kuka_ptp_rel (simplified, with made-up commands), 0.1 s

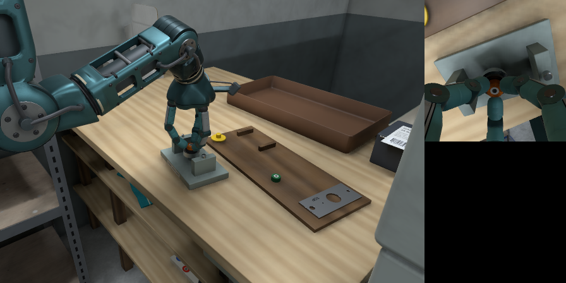R joints 0 -8 119 18 -75 154, 387 34 62, 0 0 -100, -89 -46 0, 15, tips 0 -16 152, 13 7 153, -14 8 152. Torso joints 826. Base. Camera -3 -459 407, 59 65 -48, 75 -67 2

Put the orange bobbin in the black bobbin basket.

PTP_REL {A1 0.00, A2 -0.01, A3 -0.15, A4 0.01, A5 0.16, A6 -0.05}
GRIP(0.3)
SET_middle({middle_x -1.2, middle_y -0.4, middle_z -0.1})
